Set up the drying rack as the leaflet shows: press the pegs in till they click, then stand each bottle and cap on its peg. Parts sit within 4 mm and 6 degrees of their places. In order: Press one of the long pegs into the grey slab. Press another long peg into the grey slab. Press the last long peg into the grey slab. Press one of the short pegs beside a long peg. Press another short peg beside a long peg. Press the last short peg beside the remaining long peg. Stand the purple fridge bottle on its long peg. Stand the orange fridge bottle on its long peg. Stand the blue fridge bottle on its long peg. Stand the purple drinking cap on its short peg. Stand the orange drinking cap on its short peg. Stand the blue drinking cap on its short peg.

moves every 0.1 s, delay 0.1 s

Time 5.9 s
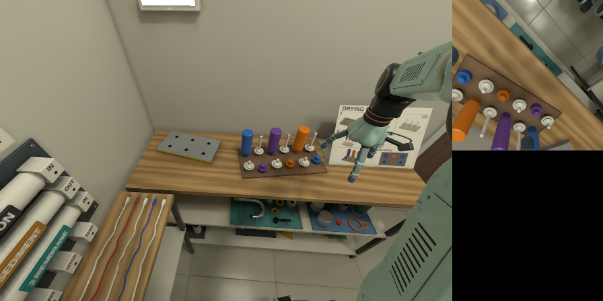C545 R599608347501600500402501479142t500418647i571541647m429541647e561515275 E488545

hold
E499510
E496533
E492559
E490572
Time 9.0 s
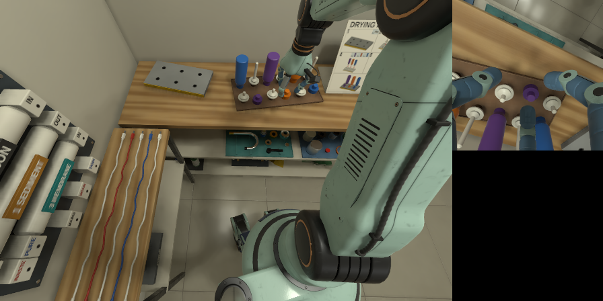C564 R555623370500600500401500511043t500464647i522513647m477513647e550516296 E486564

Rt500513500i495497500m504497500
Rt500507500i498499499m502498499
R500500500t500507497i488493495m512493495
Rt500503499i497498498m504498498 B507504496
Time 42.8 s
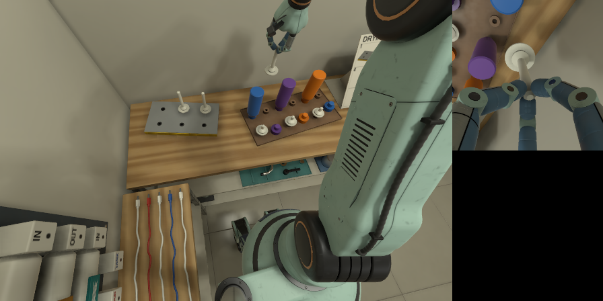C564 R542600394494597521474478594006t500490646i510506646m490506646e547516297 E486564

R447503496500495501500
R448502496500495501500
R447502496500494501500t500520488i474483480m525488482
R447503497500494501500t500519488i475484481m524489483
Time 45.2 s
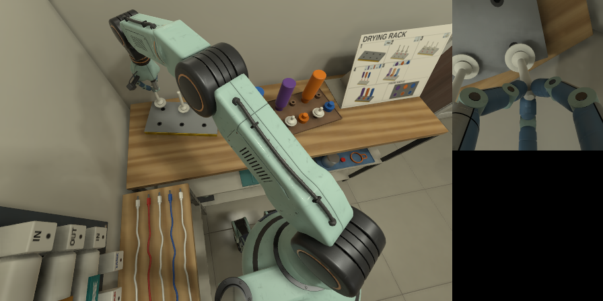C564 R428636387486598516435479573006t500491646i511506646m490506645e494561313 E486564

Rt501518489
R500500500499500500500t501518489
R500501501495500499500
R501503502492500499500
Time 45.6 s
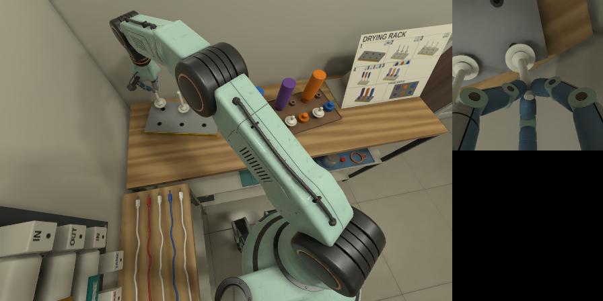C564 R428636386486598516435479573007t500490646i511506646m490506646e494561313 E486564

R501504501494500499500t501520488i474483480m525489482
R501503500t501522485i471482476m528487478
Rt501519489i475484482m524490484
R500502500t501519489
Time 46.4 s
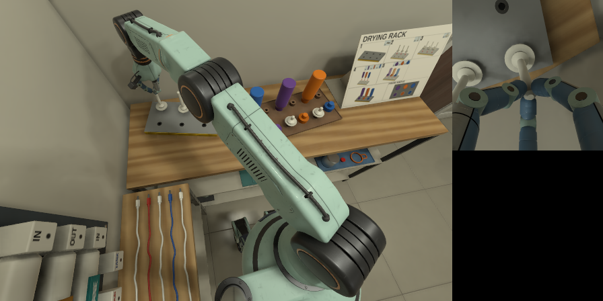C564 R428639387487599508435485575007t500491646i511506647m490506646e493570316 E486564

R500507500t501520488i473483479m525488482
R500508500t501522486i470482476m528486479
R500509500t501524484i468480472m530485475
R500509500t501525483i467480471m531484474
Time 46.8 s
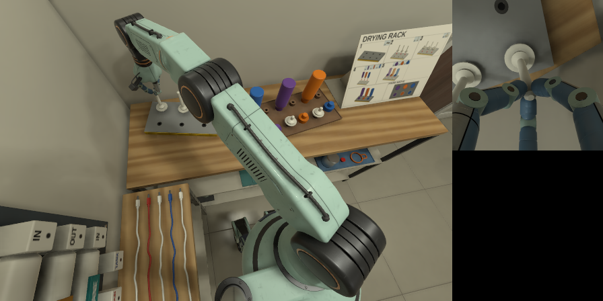C564 R428641387487599508435485575006t500491646i511507646m490507645e493570316 E486564

R500511500t501525483
R500511500t501525484m531484474
R500509500t501524484
R499505500
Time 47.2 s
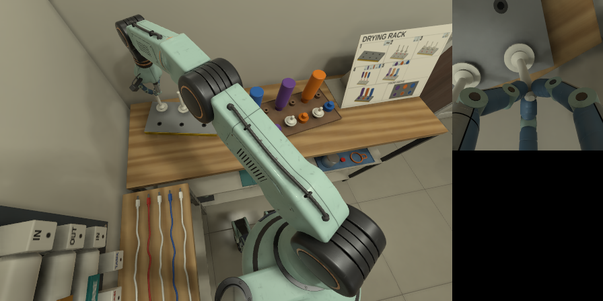C564 R428642387487599508435485575006t500491645i511507646m490507645e492571317 E486564

R500501500
R500498500
R500497500
Rt501522486i469481474m529486477
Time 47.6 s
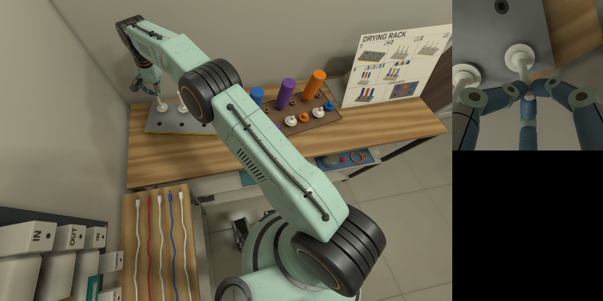C564 R428642387487599508435486575006t500491646i511507646m490506645e493571316 E486564

Rt501525483i467480470m531484473
Rt501525483
Rt501525483
R500498500t501513493i481489488m518491489
R500500500t500499500i499500500m501500500
Rt500498500i502501500m498501500
Rt500496500i503502500m497502500
R500495500t500493499i505503499m495503499
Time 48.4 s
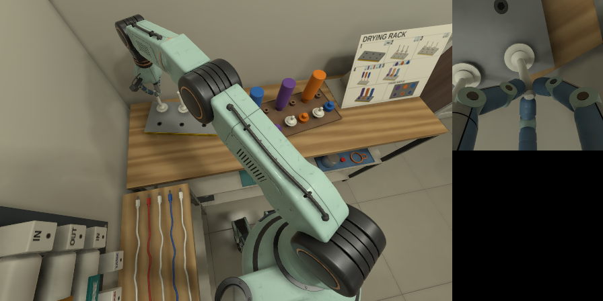C564 R428642387487599508435485575011t500488646i513508647m488507646e493571316 E486564

R501484500t500492500m494504500
R508478497t500495501i503501500m496502501
R520481492t500498501m499500501
R533489487500499500500
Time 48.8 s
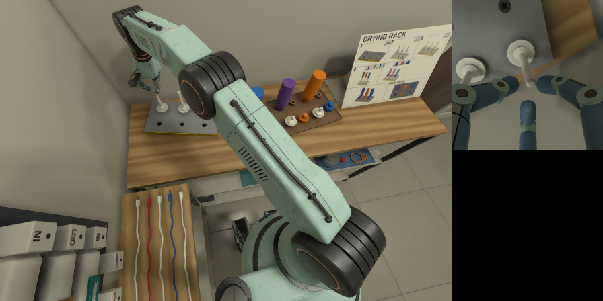C564 R431635386487599508435485575023t500481647i517510646m483510646e494566316 E486564

R543498482499496499500
R549503480499494498500
R550506480499492498500
R551507480499491497500
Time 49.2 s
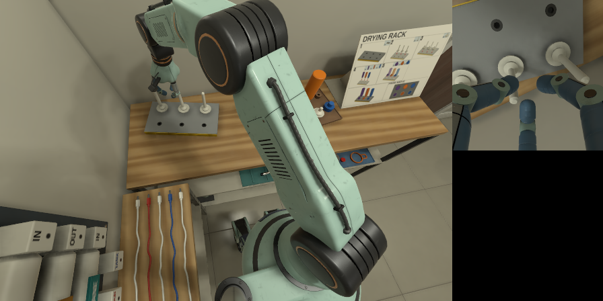C564 R450634378487599507430486570022t500481647i517510647m484509646e505543310 E486564

R550507480499490497500
R549507481499490497500
R549508481499491497500
R550508480499491497500
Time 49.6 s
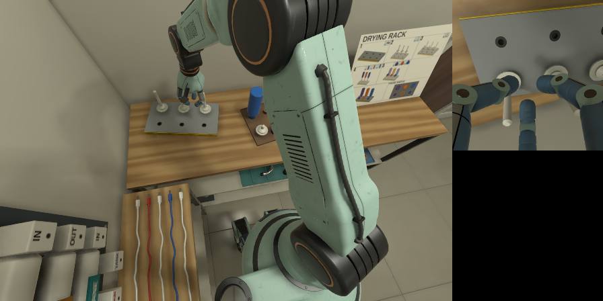C564 R472638369490599505420489559022t500481647i517510647m484509646e517530305 E486564

R549507480499490497500
R549507480499490497500
R549507481499491497500
R550507481499491497500
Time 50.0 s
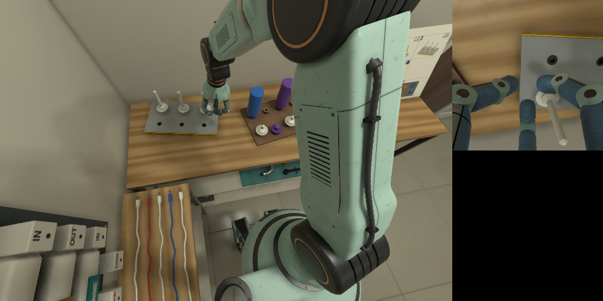C564 R494641360493600503412492546022t500481647i517510647m484509646e526522300 E486564

R550507481499490497500
R550507482499490497500
R550508485499491497500
R551509491499491497500
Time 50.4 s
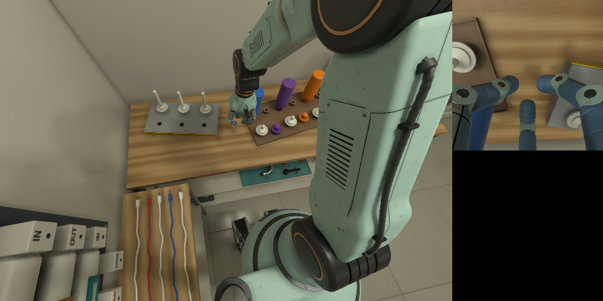C564 R516644352496600501406495533022t500481647i517510647m484509646e535517296 E486564

R552510500499490497500
R545509510499492497500
R533508516500495498500
R520506515500497499500
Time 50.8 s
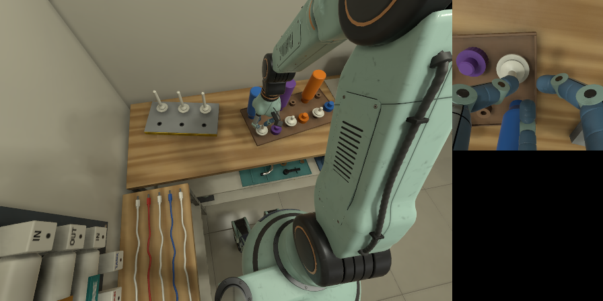C564 R537648353499600500402499520022t500481647i517509647m484509646e542518298 E486564

R508503507
R502500502
hold
hold
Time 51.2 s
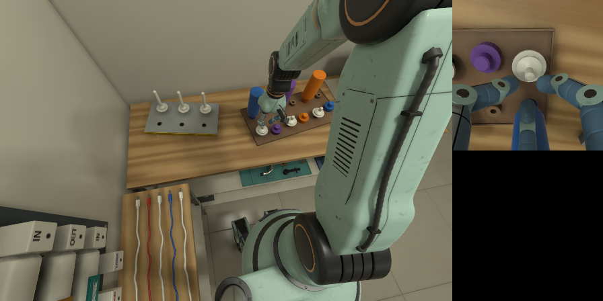C564 R541649355499600500402499519022t500481647i517509647m484509646e544519301 E486564

R498507500
R497514500
R498518500
R499518500
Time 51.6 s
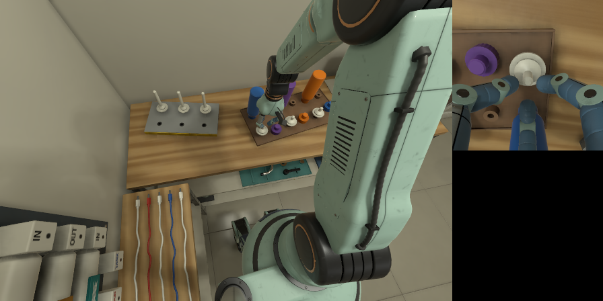C564 R540653355499600500402500519022t500481647i517509647m484509646e544521303 E486564

R500514499
R500510500
hold
hold
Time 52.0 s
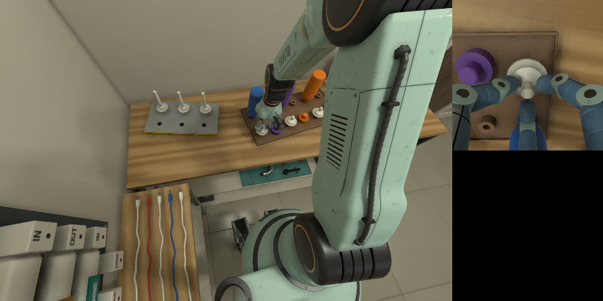C564 R540659355499600500402500519022t500481647i517509647m484509646e543524308 E486564

hold
R500500500
Rt500506500i495498500m504498500
R500501500
Rt500506500i495498500m504498500
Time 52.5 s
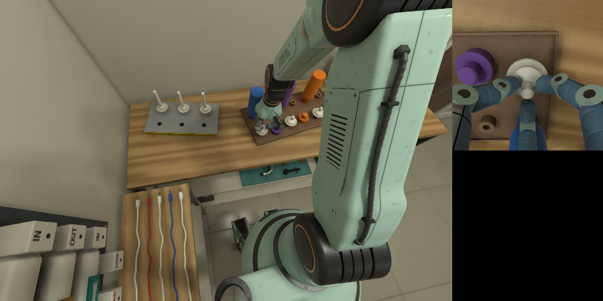C564 R540659355499600500402499519018t500483647i515509647m485509647e543524308 E486564

R500501500t500506500i495497500m504497500
Rt500506500i495497500m504498500
Rt500501500i499499500m504497500
Rt500510494i487492492m512493492
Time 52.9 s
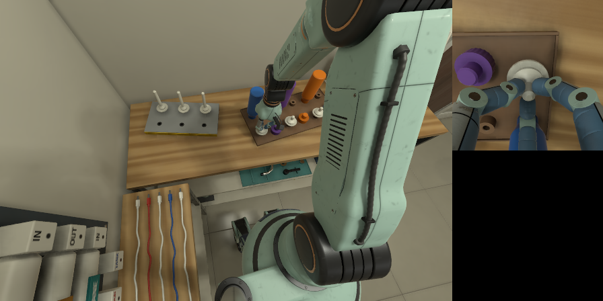C564 R540659355499600500402499519010t500488648i512507648m488507647e543525308 E486564

Rt500521486i475485480m524486481
R500499500t500525483i470483475m528484476
R499491500t500520488i476486482m523487483
R497483498t500519489
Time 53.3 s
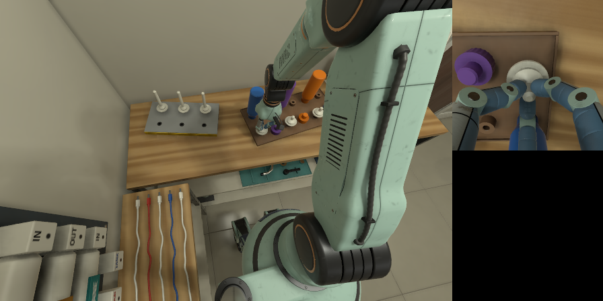C564 R540659355499600500402499519006t500490646i510506646m490506646e543524308 E486564

R489483489
R479489481
R467494478500501499500
R457497480500502499500
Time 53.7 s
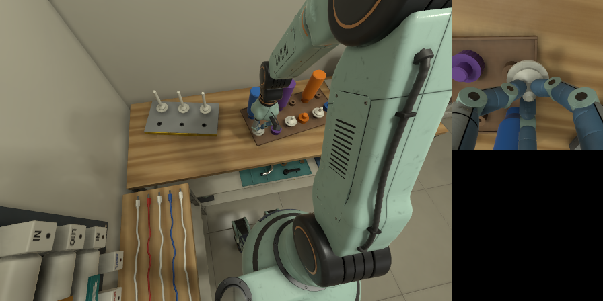C564 R533653350500600500402500519006t500490646i510506646m490506646e541520301 E486564

R451499488500504500500
R449499498499505501500t500521487i473484479m526485480
R447499505499505501500t500524484i470483475m529484476
R447500510500505501500t500526482i468481471m531482473
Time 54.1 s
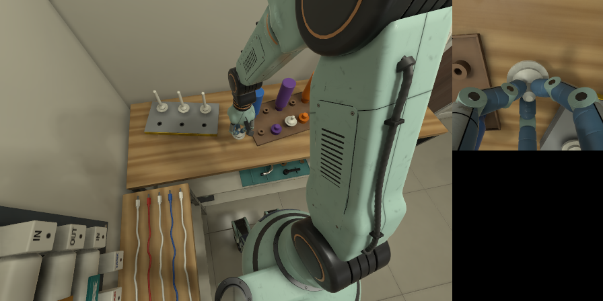C564 R511652346500600500403500525006t500490646i510506646m490506646e532519299 E486564

R447500512500505501500
R448500512500506501500
R448500512500506501500i468481472
R448499512500505500500
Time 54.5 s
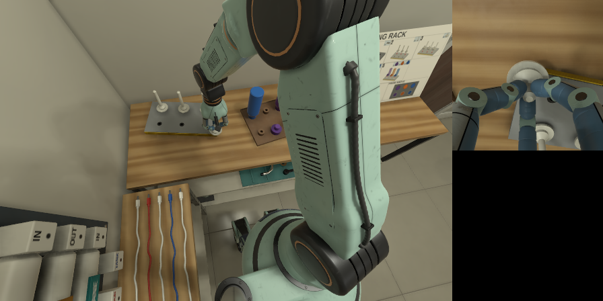C564 R488652351500600500406500533006t500490646i510506646m490506646e522525302 E486564

R448499512500505500500t500523485i470483475m529484476
R449500512500505501500t500519489i474485481m524487482
R448500513500505501500t500522486i472484477m527485478
R448500513501505501500t500521487i473484478m526485479
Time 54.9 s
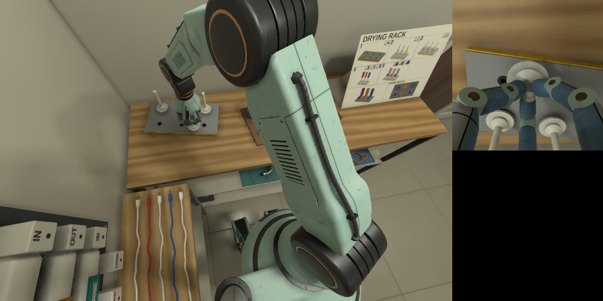C564 R465651357501600500409501541006t500490646i510506646m490506646e510534305 E486564

R448500512501505501500t500519488i474485480m525486481
R448500512500505501500t500522486i472484477m527485478
R448500512500505501500t500524484i469482474m530483475
R451502512501505501500t500525483i468481472m531483473
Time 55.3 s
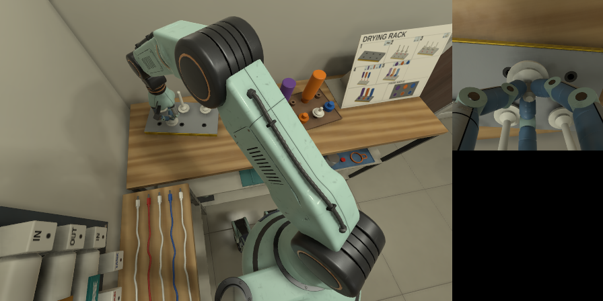C564 R441651363500600499412501548006t500490646i510506646m490506646e498548308 E486564

R463507509501504501500
R476510506500503501500
R488506503
Rt500520488i473485479m526486480
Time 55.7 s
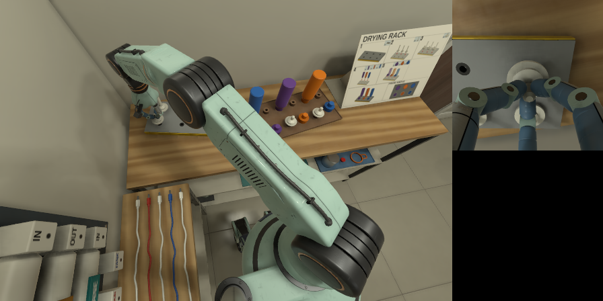C564 R427654366500600499415500553006t500490646i510506646m490506646e488565310 E486564

R500500500t500518489i476486482m523488483
R500500500501500500500
hold
hold
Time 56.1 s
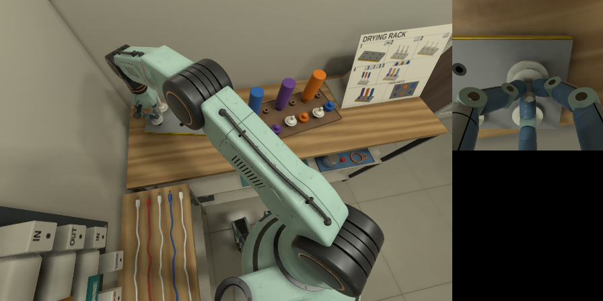C564 R427654366500600500415500553006t500490646i510506646m490506646e488566310 E486564

R501500500
R501502501500500501500
R501503501500500502500
R501504501500500502500
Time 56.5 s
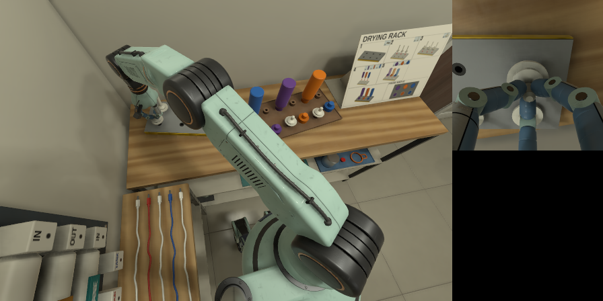C564 R427655366499600500415499553006t500490646i510506646m490506646e488566310 E486564

R500505500
R500505500
R500505500
R500505500
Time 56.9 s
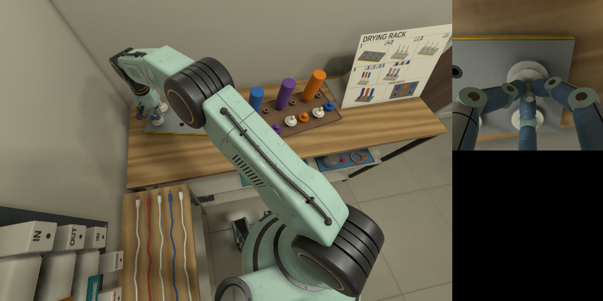C564 R427657367497600500415498553006t500490646i510506646m490506646e488566310 E486564

R500506500
R500507500t500520487i472485478m526486479
R500508500t500523485i469483474m529484476
R500508500t500525483i467482471m531483473
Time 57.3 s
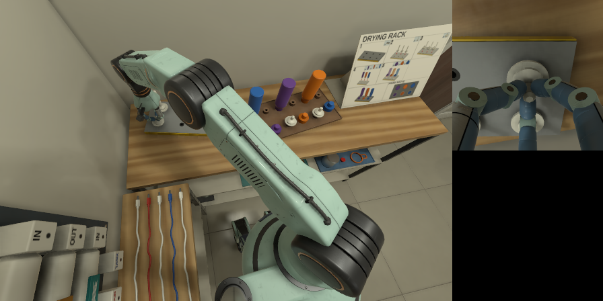C564 R427658367497600500415497553006t500490646i510507646m490506646e488567311 E486564

R501509500
R501510500t500524484
R500511500
R500509500
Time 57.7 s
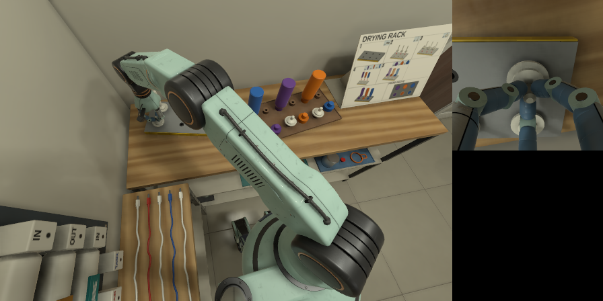C564 R427659367497600501415497553006t500491645i510507646m490506645e488567311 E486564

R500503500
R500500500
R500498500
R500497500
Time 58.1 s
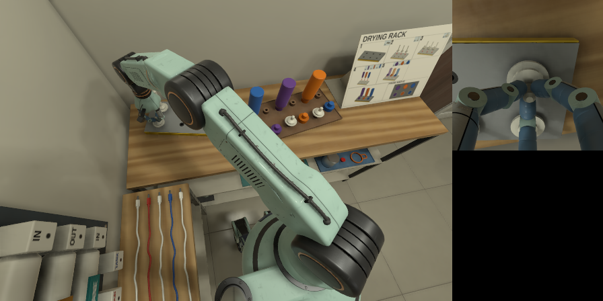C564 R427660366497600500415498553006t500491645i510507646m490506645e488567311 E486564

Rt500522486i470483475m529485476
Rt500524484i468482472m532483473
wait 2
R500499500t500513493i482490488m518491488
R500500500t500499500i499500500m501500500
Rt500498500i502501500m498501500
R500498500t500496500i503502500m497502500
R501489500t500494500i504503500m495503500
R504478500t500493500i505502500m495503500
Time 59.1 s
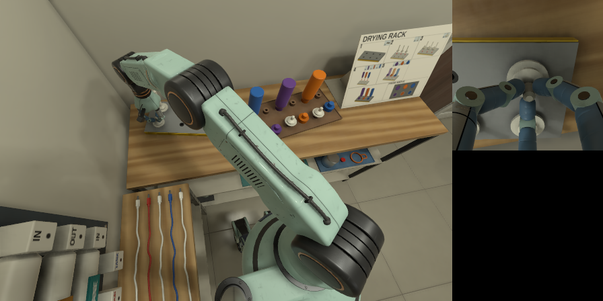C564 R427659366497600500415498553012t500487646i513508647m488507646e488567311 E486564

R515475498t500495500i503501500m497502500
R529480497m499501500
R543488495
R552495494500499500500
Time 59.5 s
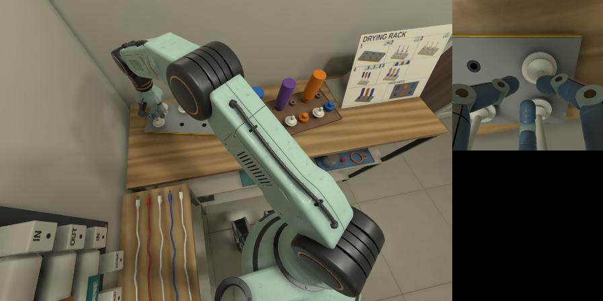C564 R434650366497600501415497553022t500481646i516510646m484510646e493555309 E486564

R554498494500497500500
R554499494499496499500
R555500494499496498500
R555501495500495499500
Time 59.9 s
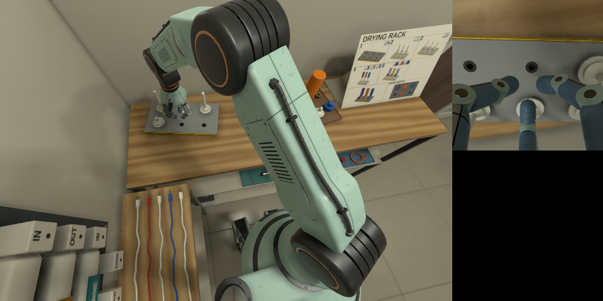C564 R457649363497600501413497550022t500481646i516510646m484510646e506539307 E486564

R554500494500495499500
R555500494499496499500
R555500494499496499500
R554500494500495499500
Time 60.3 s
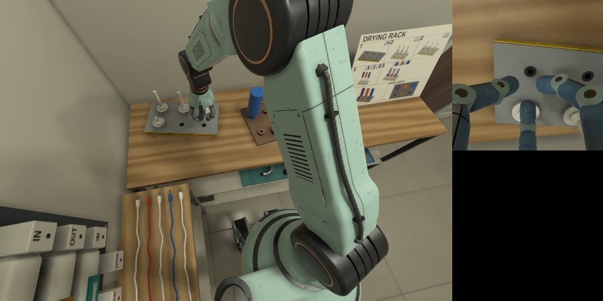C564 R482649360497600500410498543022t500481646i516510646m484510646e519529305 E486564

R555500494500495499500
R555500494500496499500
R555500494500496499500
R554500494500495499500
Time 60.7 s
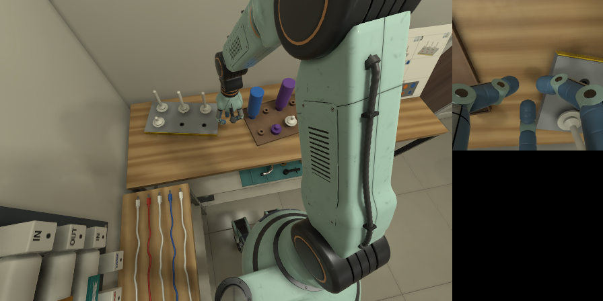C564 R506649357498600500407498537022t500481646i516510646m484510646e530523303 E486564

R555500494500495499500
R555500494500496499500
R555500496500496499500
R555501498499496498500
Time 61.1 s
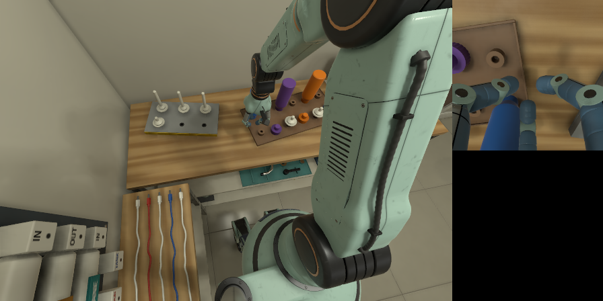C564 R530649354498600501405498530022t500481646i516510646m484510646e540519300 E486564

R554501504500495498500
R554500510500495499500
R551500518500496499500
R547501525500496499500
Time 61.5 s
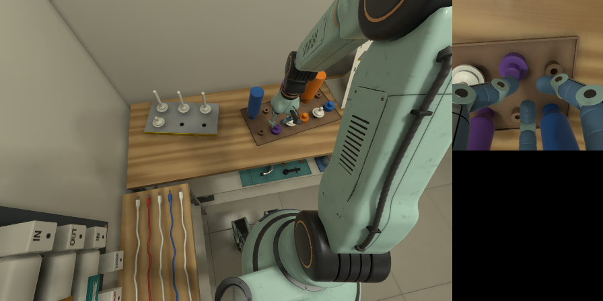C564 R555649355499600500403499523022t500481646i516509646m484510646e550519301 E486564

R537501526500497499500
R527501523500498499500
R514500514
hold
